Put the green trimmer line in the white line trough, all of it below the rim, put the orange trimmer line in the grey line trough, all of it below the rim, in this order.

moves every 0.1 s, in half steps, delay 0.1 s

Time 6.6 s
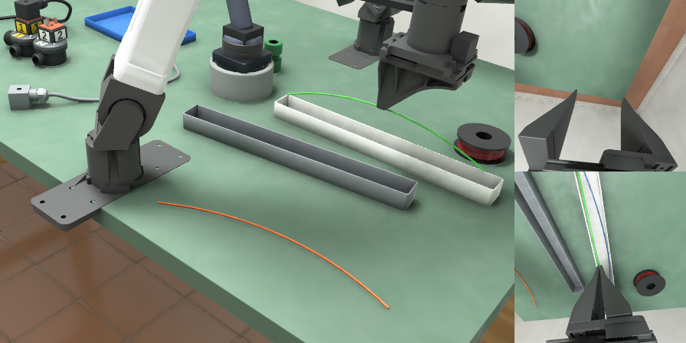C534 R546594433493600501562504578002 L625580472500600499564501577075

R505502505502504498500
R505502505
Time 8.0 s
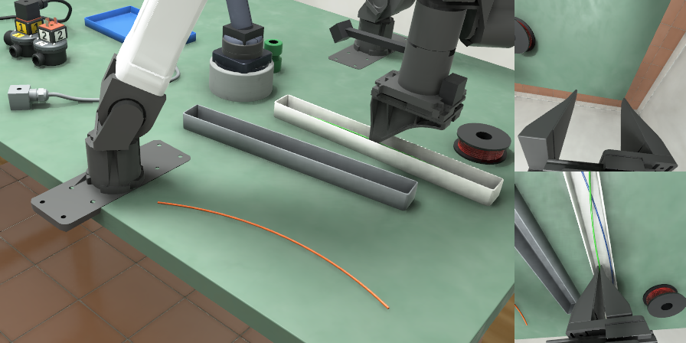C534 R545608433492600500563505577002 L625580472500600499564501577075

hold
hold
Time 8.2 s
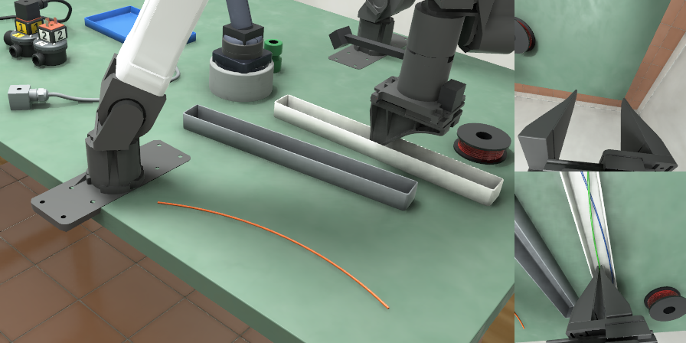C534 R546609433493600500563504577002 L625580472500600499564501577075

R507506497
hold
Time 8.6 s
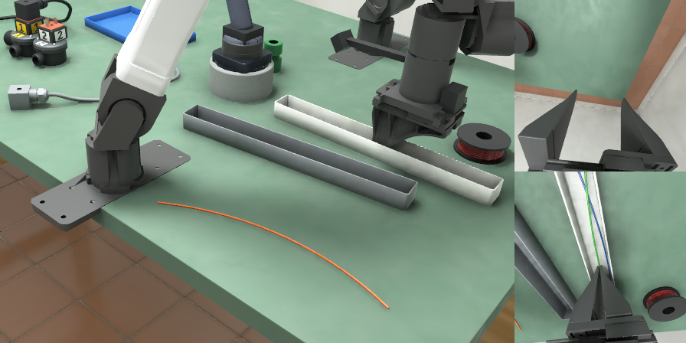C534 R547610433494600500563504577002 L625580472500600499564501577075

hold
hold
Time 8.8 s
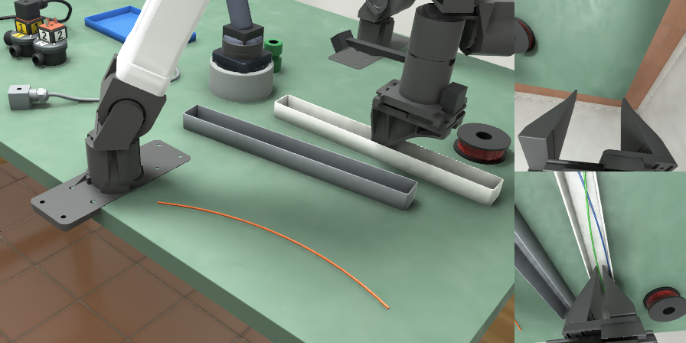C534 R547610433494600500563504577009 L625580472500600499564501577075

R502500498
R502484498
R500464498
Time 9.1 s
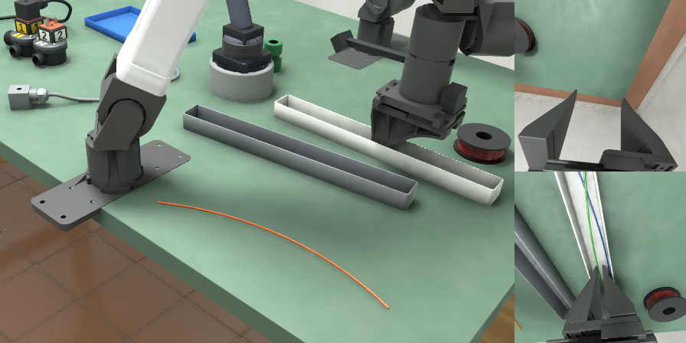C534 R547610433494600500563504577009 L625580472500600499564501577075

R499440496
R490420488
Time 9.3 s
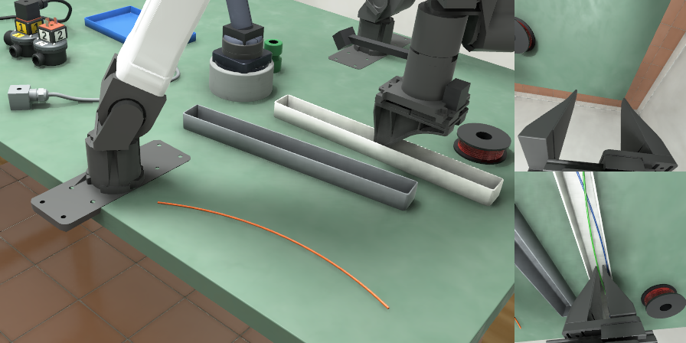C534 R548607433495600500563503577009 L625580472500600499564501577075

R468410467
R442412443497498504492
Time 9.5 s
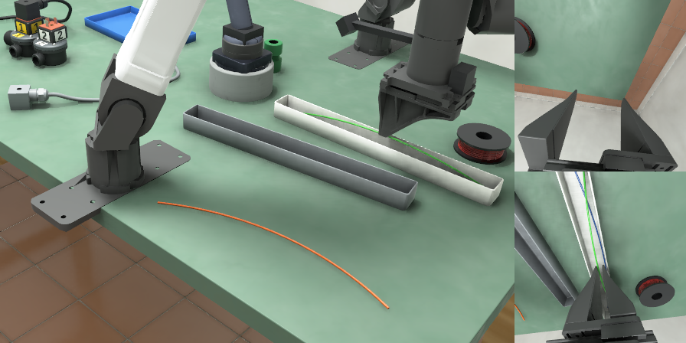C534 R549600432497600501564501577009 L625580472500600499564501577075

R419430416499496508500
R405454399499490508500
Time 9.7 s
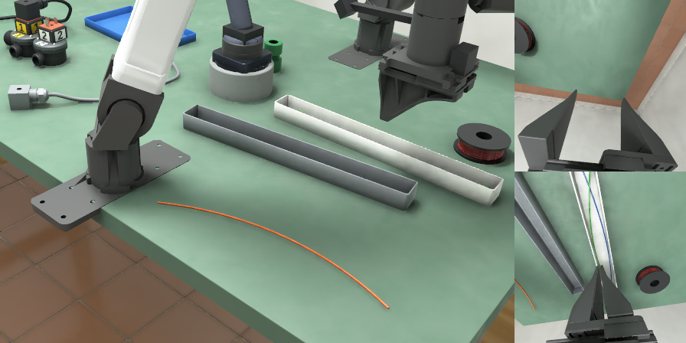C534 R544594427498600501565501576000 L625580472500600499564501577075

R401480389501486508500
R399496384501482506500
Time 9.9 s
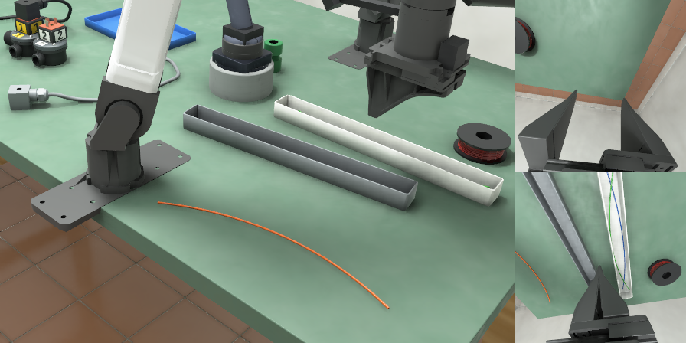C534 R537592419496600501565502576000 L625580472500600499564501577075

R404508383502480502500
R410518384502478500515
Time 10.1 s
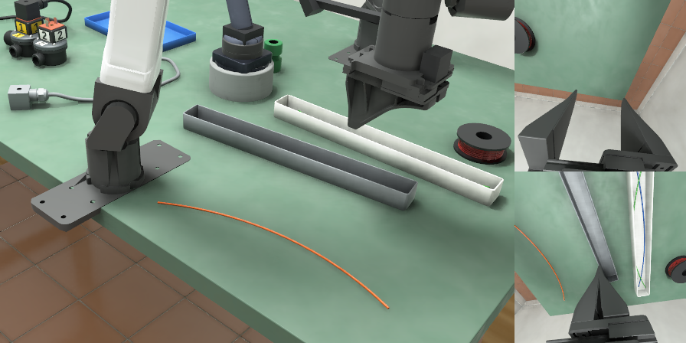C534 R531592413494600501565503576000 L625580472500600499564501577075

R416532385502478498500
R423544388503478496500
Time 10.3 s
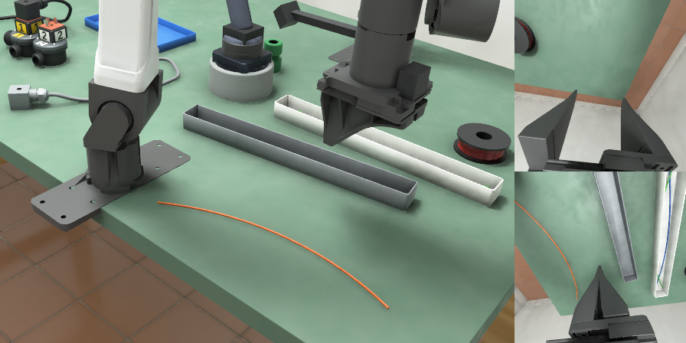C534 R522594402492600502563503578015 L625580472500600499564501577075

R437554404501478496500
R457556421
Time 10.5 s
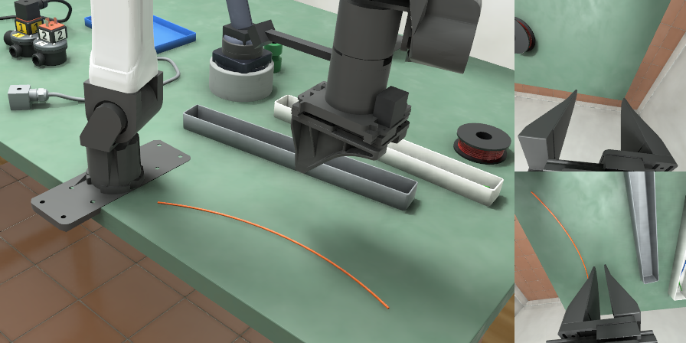C534 R515597395491600503562503579015 L625580472500600499564501577075

R477552446
R495542465
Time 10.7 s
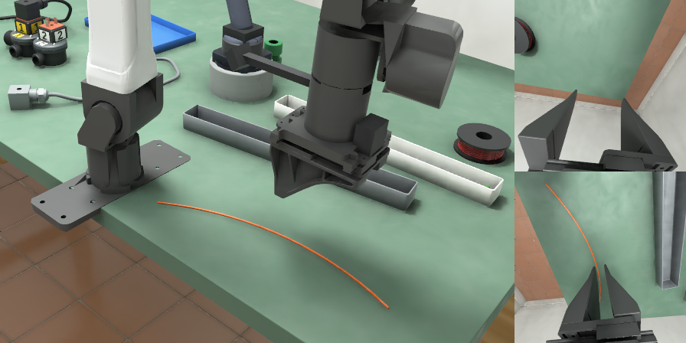C534 R512601390491600504559502581015 L625580472500600499564501577075

R505530479
hold
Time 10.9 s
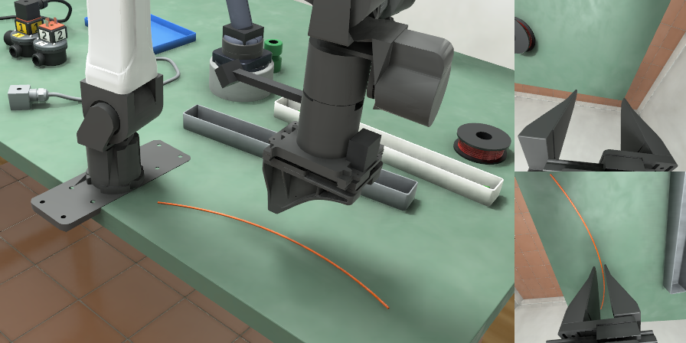C534 R511604389492600503557502582015 L625580472500600499564501577075

hold
hold
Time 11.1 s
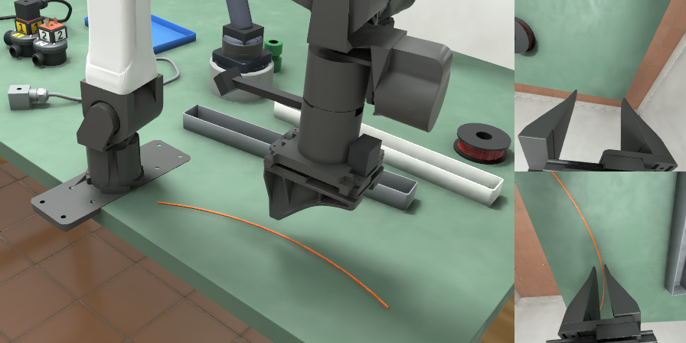C534 R512605388493600503556502583015 L625580472500600499564501577075

R503518494
R503530496
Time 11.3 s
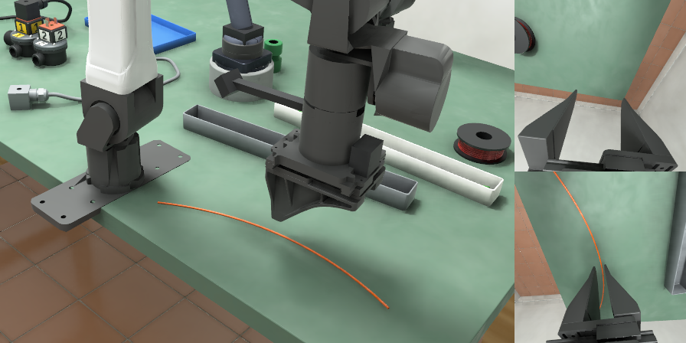C534 R512605388494600502556501583015 L625580472500600499564501577075

R503540496
R505542497
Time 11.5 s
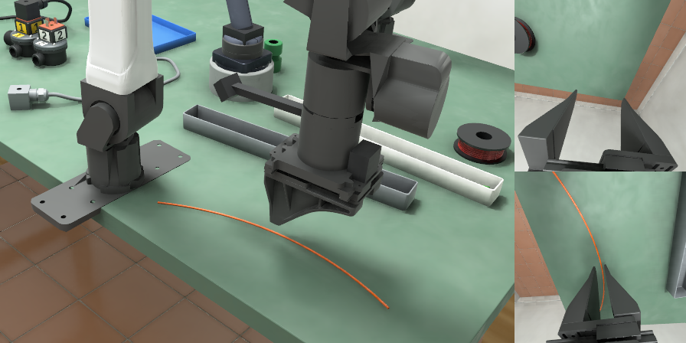C534 R512607389493600503556502583015 L625580472500600499564501577075

R507538495
R509532495
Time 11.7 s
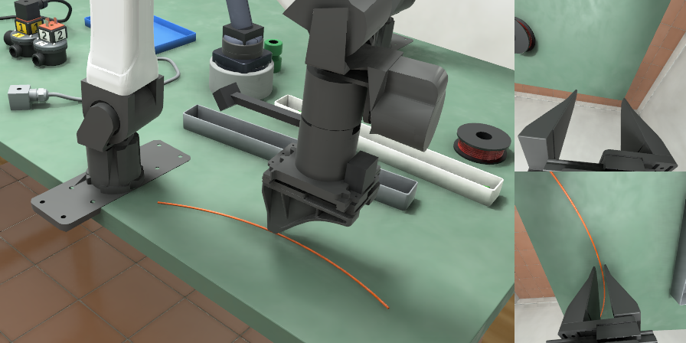C534 R512610389492600503556502583015 L625580472500600499564501577075

hold
hold
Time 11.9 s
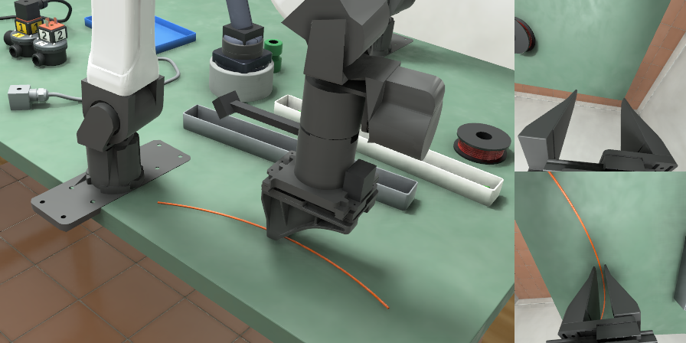C534 R512612389492600503556502583015 L625580472500600499564501577075

R509512495499498496491
hold
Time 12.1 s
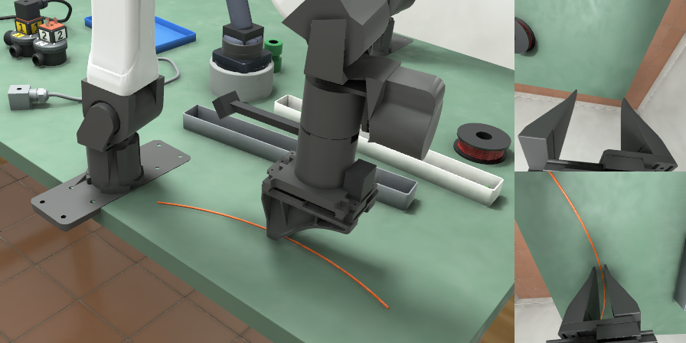C534 R512612389492600503556502583015 L625580472500600499564501577075

R509512495
hold
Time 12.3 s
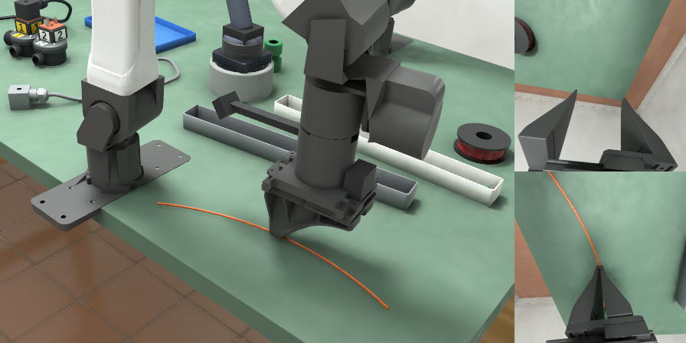C534 R512612389492600503556502583003 L625580472500600499564501577075

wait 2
R508504497499498496500
R507496497
R504480499
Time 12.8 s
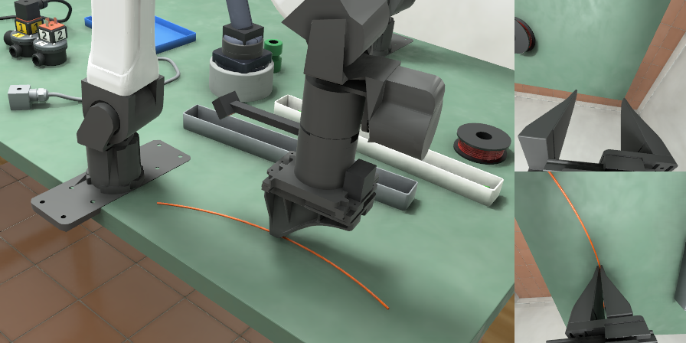C534 R512612389492600503556502583002 L625580472500600499564501577075

R504460501
R505430507
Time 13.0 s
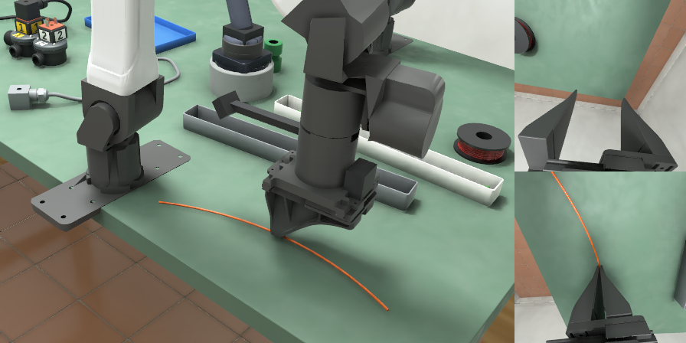C534 R513610388494600502556502583002 L625580472500600499564501577075

R505408519
R505396547
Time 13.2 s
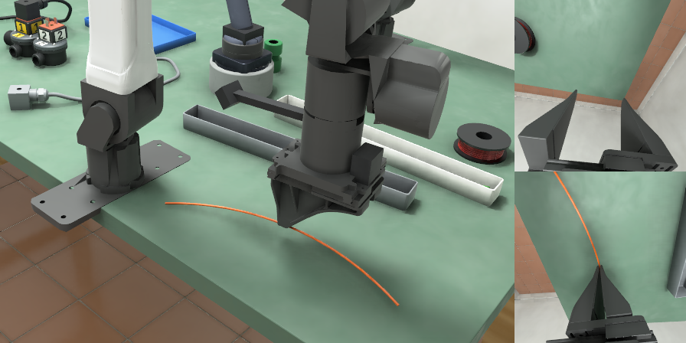C534 R515604388497600500555501584002 L625580472500600499564501577075

R505396579
R504412612
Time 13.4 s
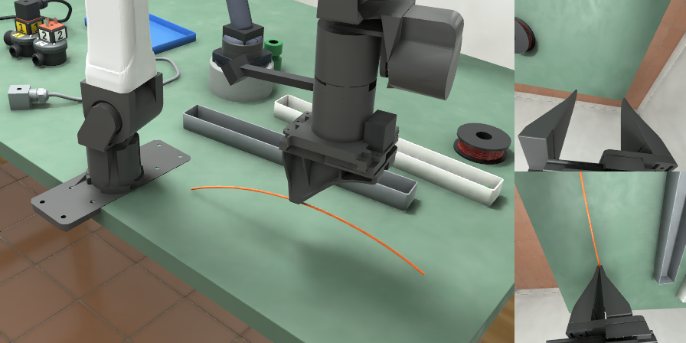C534 R517598390499600500553501585002 L625580472500600499564501577075

R501434632
R499464645505508511500
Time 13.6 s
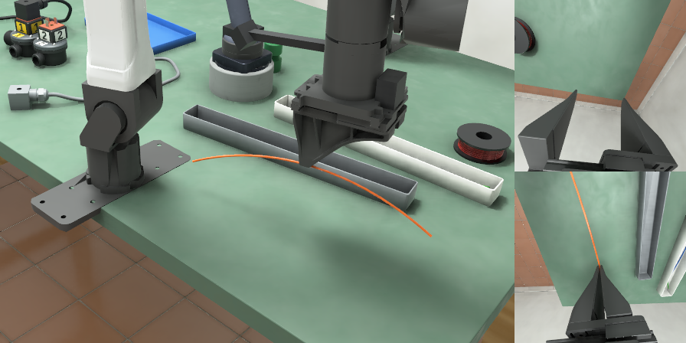C534 R519591400498600500550501586002 L625580472500600499564501577075

R497490647
R497508635
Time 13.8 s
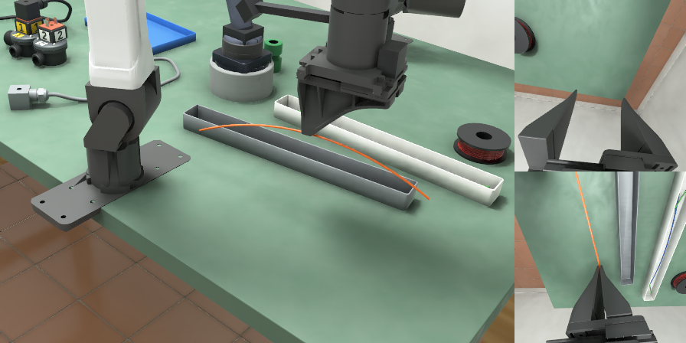C534 R519589408496600501549501587002 L625580472500600499564501577075

R498518615
R498526583
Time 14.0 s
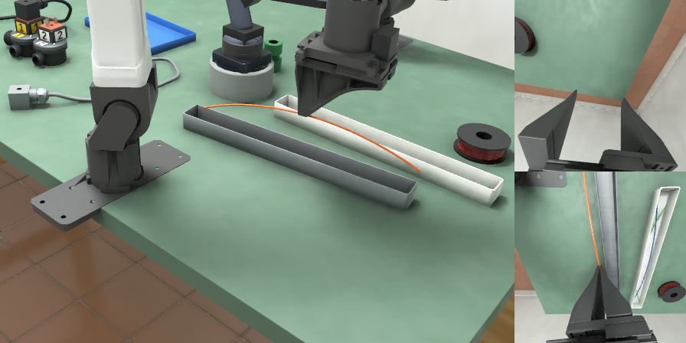C534 R518590421494600501549502587002 L625580472500600499564501577075

R502528555
R504524531
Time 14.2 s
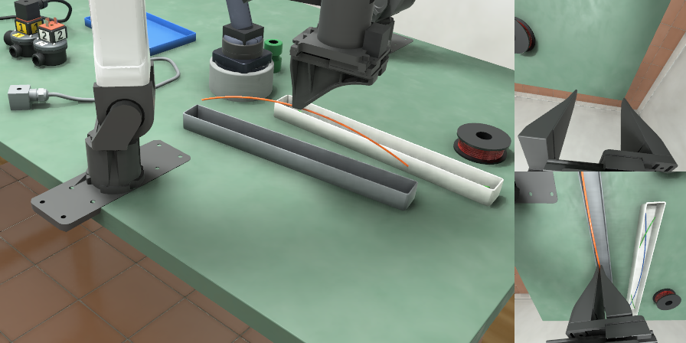C534 R517592426493600501551503586002 L625580472500600499564501577075

hold
hold
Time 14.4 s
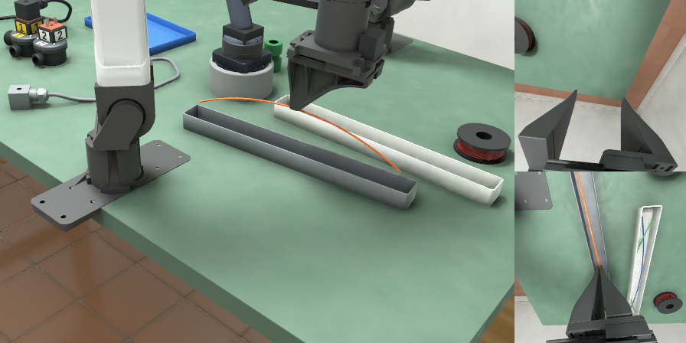C534 R517593427493600501552503585002 L625580472500600499564501577075

hold
R505502505
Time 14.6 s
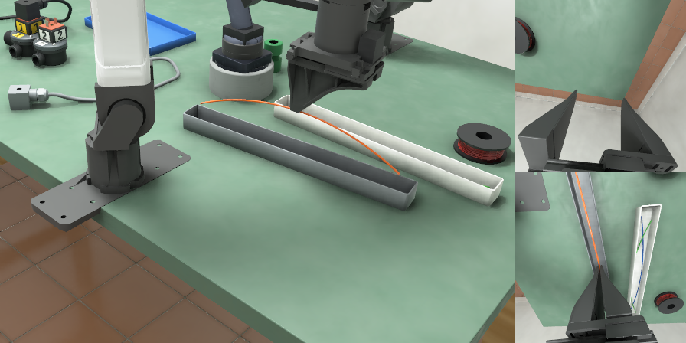C534 R518593427494600501553503585002 L625580472500600499564501577075

hold
hold
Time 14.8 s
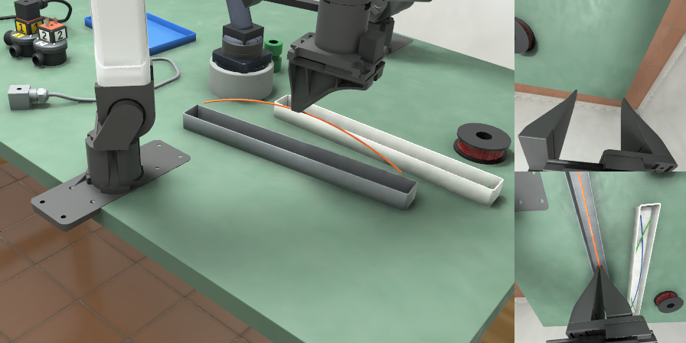C534 R518593427494600501553502585002 L625580472500600499564501577075

R500522498502502498500
R497540493
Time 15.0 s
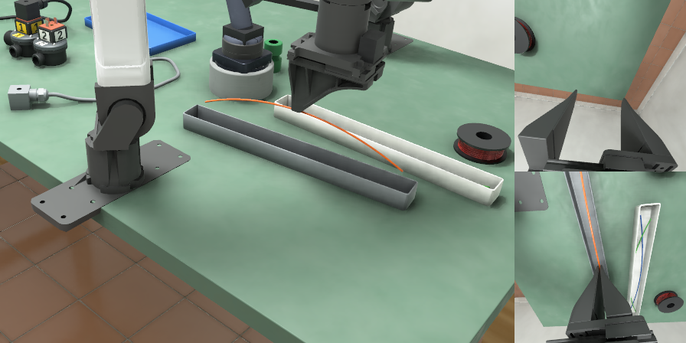C534 R518594427494600501553502584002 L625580472500600499564501577075

R494548487503500496500
R498546486
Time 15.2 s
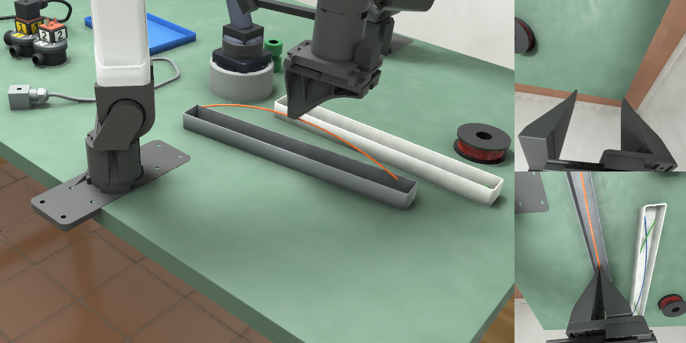C534 R516598426492600501555504584002 L625580472500600499564501577075

R509540493
R516536504
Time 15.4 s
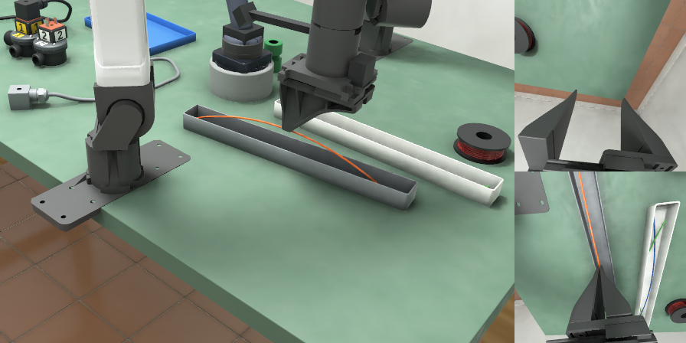C534 R515601425492600501555503584002 L625580472500600499564501577075

R519538511
R519542511
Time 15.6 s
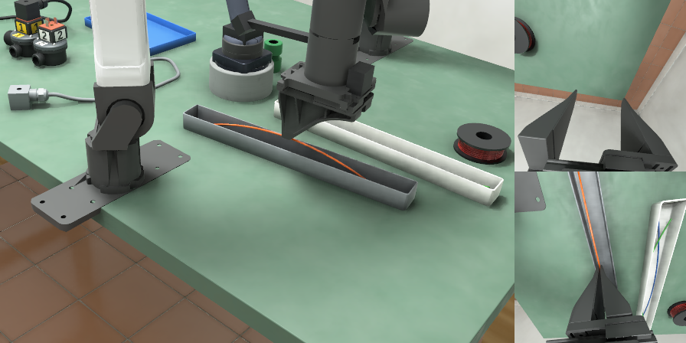C534 R516603425493600501554503584002 L625580472500600499564501577075

R515542506
R512540502
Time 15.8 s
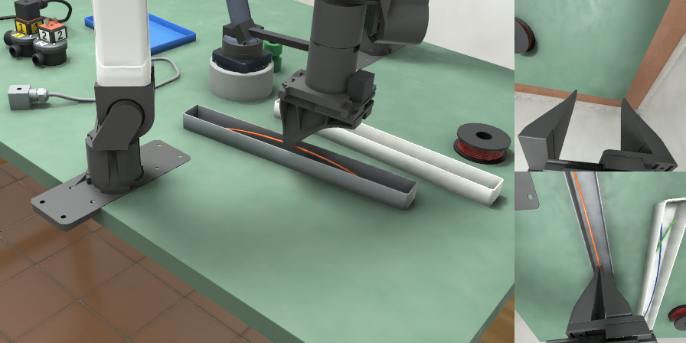C534 R516606426493600501554503584002 L625580472500600499564501577075

R512530502
R510520501
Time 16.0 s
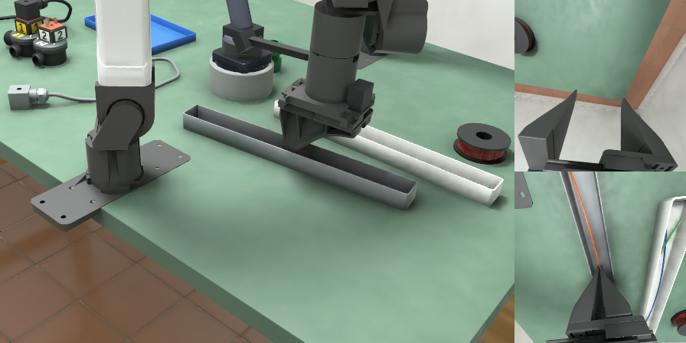C534 R516609426494600501554502584002 L625580472500600499564501577075

hold
hold
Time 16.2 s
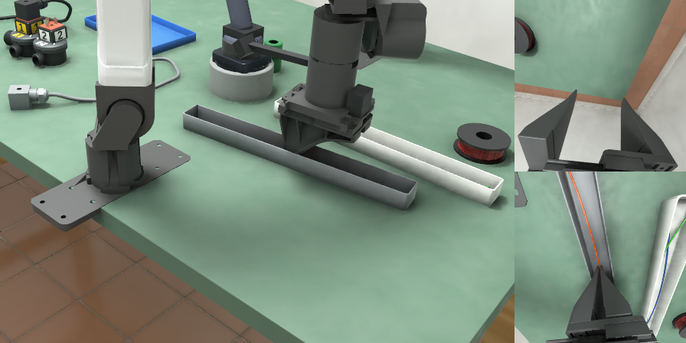C534 R517610426495600501554502584002 L625580472500600499564501577075

hold
hold
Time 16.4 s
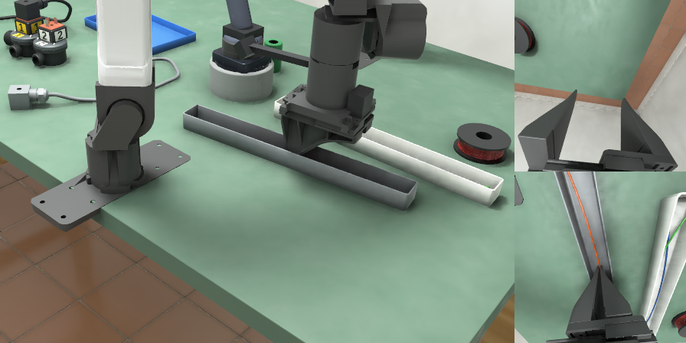C534 R517610426495600501554501584002 L625580472500600499564501577075

R502500502502498500507
hold
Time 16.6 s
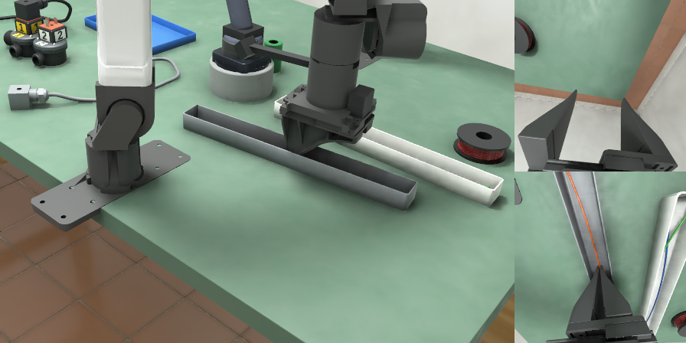C534 R517610426495600501554501584009 L625580472500600499564501577075

R500498502
R496482499
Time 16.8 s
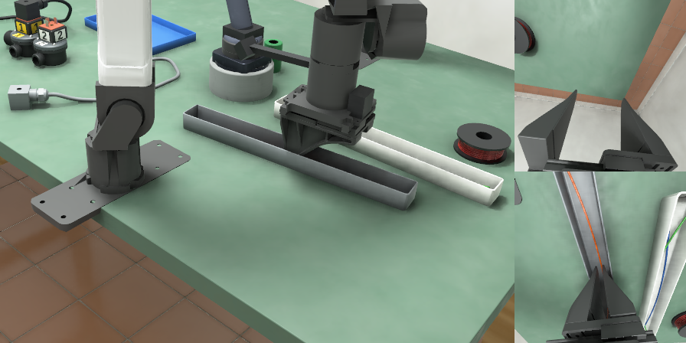C534 R517610426495600501554501584009 L625580472500600499564501577075

R492464499
R490438499
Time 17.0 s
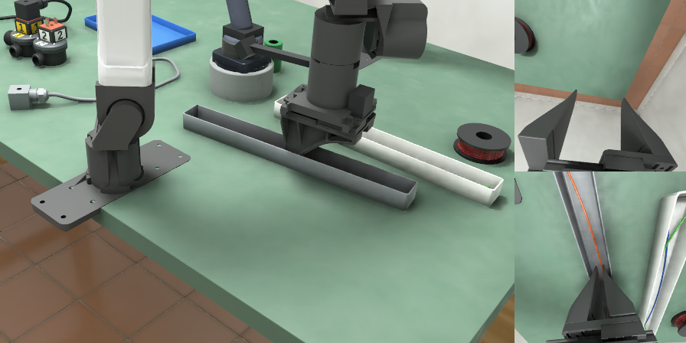C534 R518609426496600501554501584009 L625580472500600499564501577075

R488418498502498502540
R485398494501498504540
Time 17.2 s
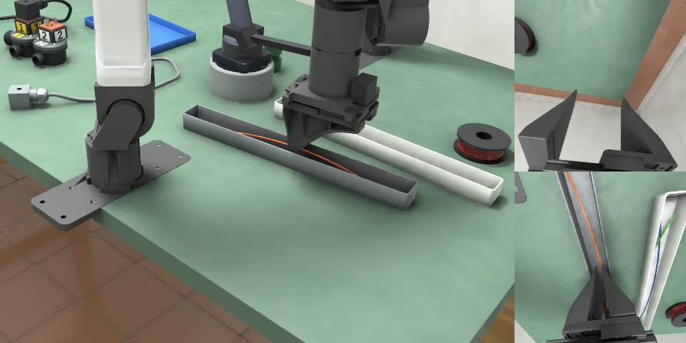C534 R519604425499600502554499584010 L625580472500600499564501577075

R480386487501498508540
R468384467501498510540
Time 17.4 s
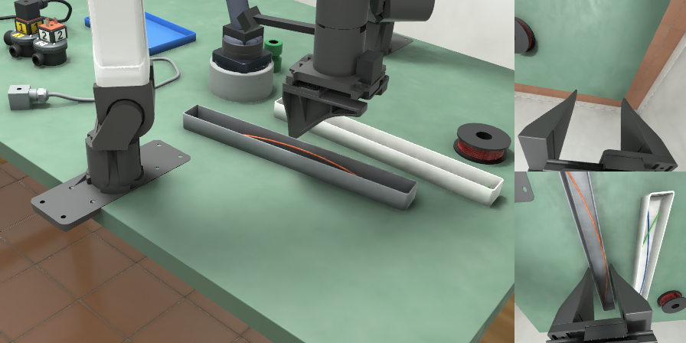C534 R520596425501600502554498584050 L625580472500600499564501577075

R457390445500498512525
R445410419
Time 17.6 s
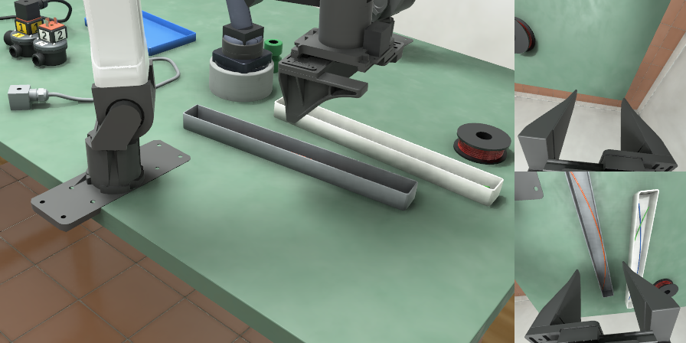C534 R520589423501600502555498583075 L625580472500600499564501577075

R437432404
R437456402
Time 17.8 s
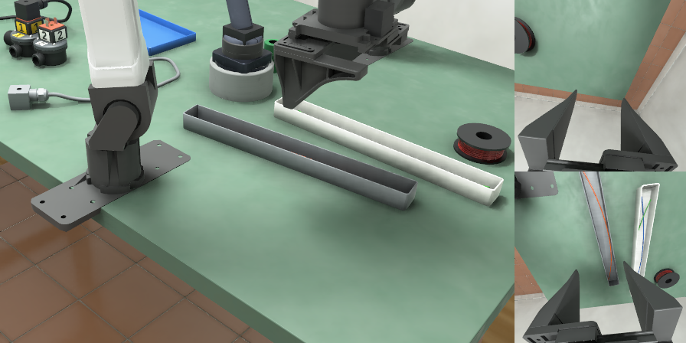C534 R517581415500600501558499582075 L625580472500600499564501577075

R446472409
R460482428
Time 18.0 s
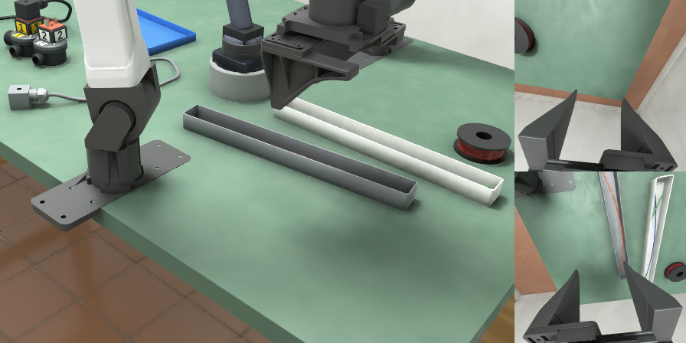C534 R513579407498600502559500581075 L625580472500600499564501577075

R472488445
R481492467
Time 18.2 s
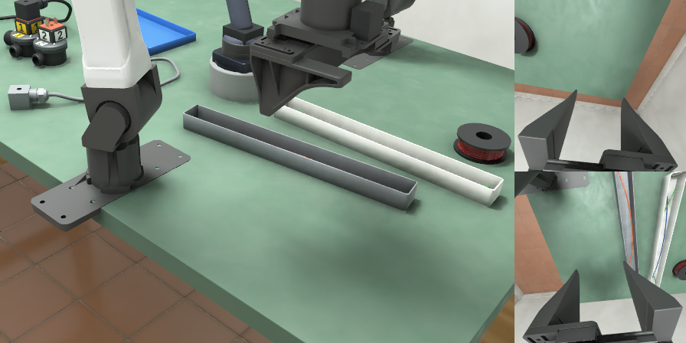C534 R511578403496600502557500582075 L625580472500600499564501577075

hold
R493496493
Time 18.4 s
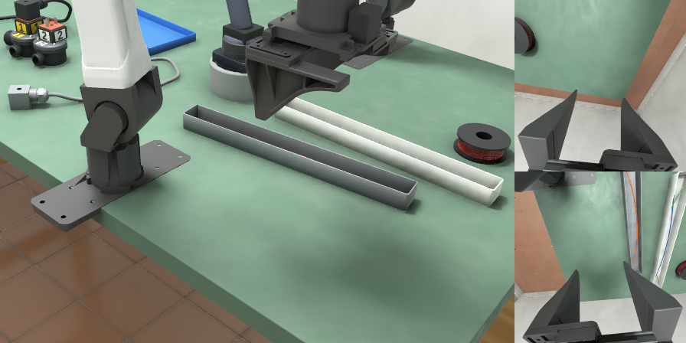C534 R510578401496600502556500583075 L625580472500600499564501577075

hold
hold
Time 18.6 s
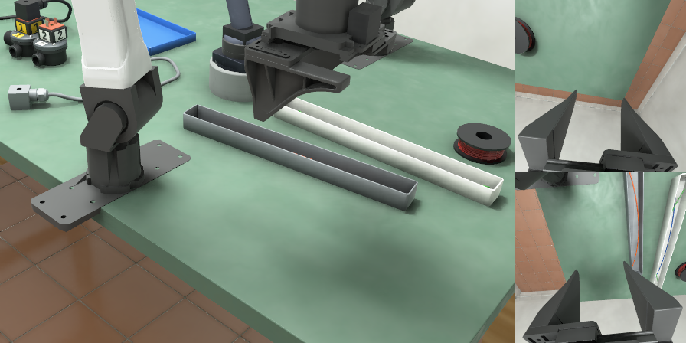C534 R510578401496600502555500584075 L625580472500600499564501577075

hold
hold
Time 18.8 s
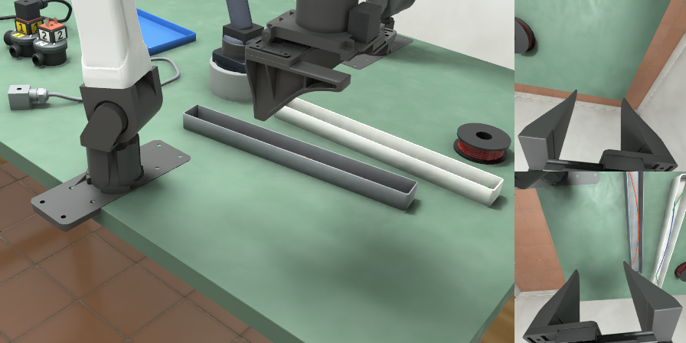C534 R510578401496600502555500584075 L625580472500600499564501577075

hold
hold
